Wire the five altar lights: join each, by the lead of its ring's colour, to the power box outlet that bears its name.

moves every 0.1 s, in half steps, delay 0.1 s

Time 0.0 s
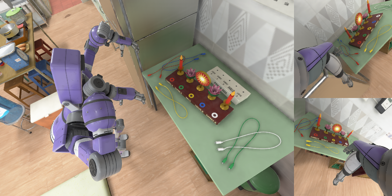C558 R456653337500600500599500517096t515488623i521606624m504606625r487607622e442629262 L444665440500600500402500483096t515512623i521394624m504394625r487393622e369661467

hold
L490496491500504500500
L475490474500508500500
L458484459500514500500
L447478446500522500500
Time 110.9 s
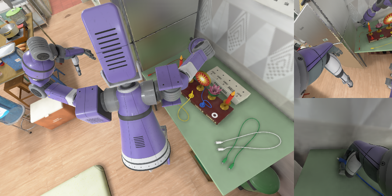C558 R584732484500592539600500502004t518532607i518559608m506544574r490540566e557647402 L400623380500600500452500413096t515512623i521394624m504394625r487393622e338630357

Rt501510494i502490494m500500497r500500497
Rt501514492i503486491
Rt501511495i502489494m500500497r500500497
R500500500t500508497i501492496m500500497r500500497
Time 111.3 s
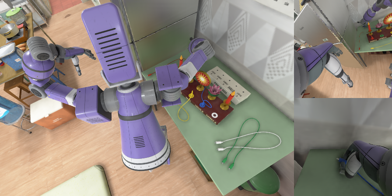C558 R584732484500592539600500502001t518534605i519557607m506544572r490540564e557647402 L400623380500600500452500413096t515512623i521394624m504394625r487393622e338630357

R501498499t501505499i501494498m500500497
R500482494500496497500m500500497r500500497
R499462489500492494500t501506497m500500497
R494446483499484489500i501493496m500500497r500501497
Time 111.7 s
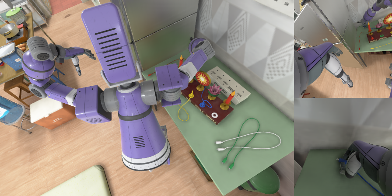C558 R584731484500592539600499502002t518534606i518557608m507544568r490540561e558646402 L400623380500600500452500413096t515512623i521394624m504394625r487393622e338630357

R488442481498476485500
R479444484496470483500m500500497r500501498
R471448487495466485500t501508497i502492496m500501498r500501498
R467450489495466487500t501509496i502490495m500501498
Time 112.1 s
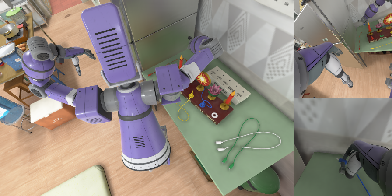C558 R581719480503592538598489518002t518534606i518557608m507544565r490541558e565637395 L400623380500600500452500413096t515512623i521394624m504394625r487393622e338630357

R467450489494466489500r500501499
R467450489492466488500t502510495r500501499
R463450490492466488500i502490495
R463452490492466488500
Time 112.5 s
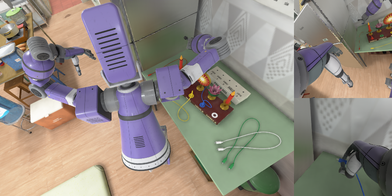C558 R574709478503594535589482543002t517534606i519557608m507545563r490543556e570631388 L400623380500600500452500413096t515512623i521394624m504394625r487393622e338630357

R463450490492464488500
R464452492494466489500
R463452490494466489500
R466454490494466489500
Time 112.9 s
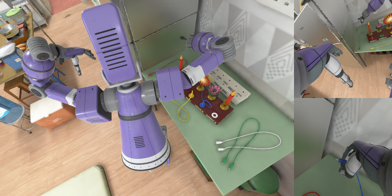C558 R567698476503595531573477564002t518534606i521557608m507545563r490543556e574628381 L400623380500600500452500413096t515512623i521394624m504394625r487393622e338630357

R466454490494464486500
R468458490495466485500
R468460490497466486500
R471464490497464486500
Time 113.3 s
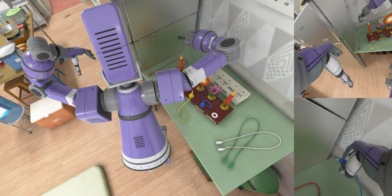C558 R560689474505596528552473581002t518534606i521557608m507545563r490543556e576626375 L400623380500600500452500413096t515512623i521394624m504394625r487393622e338630357

R475468488498464485500
R478470488501466484500
R480474490501466484500
R483478489501466484500
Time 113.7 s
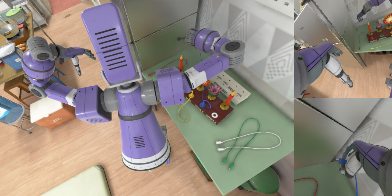C558 R554681471509595529527470591002t518534606i521557608m507545563r490543556e579626370 L400623380500600500452500413096t515512623i521394624m504394625r487393622e338630357

R485480489501466484500
R490486488504468484500
R491490489505470486500
R494492492504476490500
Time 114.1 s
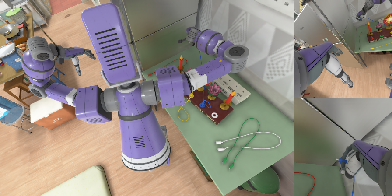C558 R551677469513594533500467594002t518534606i521557608m507545563r490543556e581630364 L400623380500600500452500413096t515512623i521394624m504394625r487393622e338630357

R497494494502482491500
Rt503510496i500490494
hold
R500500500500500500500
